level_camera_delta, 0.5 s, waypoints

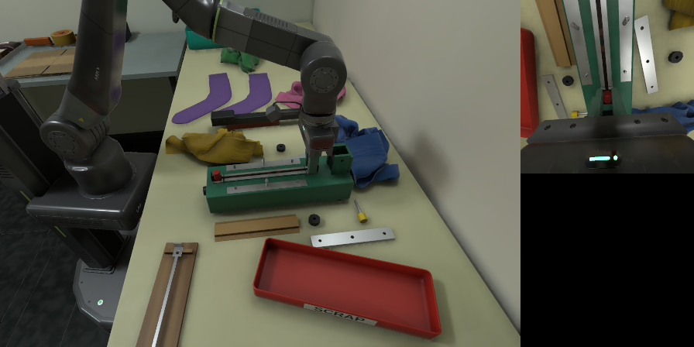R 100 443 466, 0 100 0, -10 0 99, 15. Base. Camera 529, -3 71 71, 100 4 0

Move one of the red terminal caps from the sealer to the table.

R500497500502500480485 B500500500
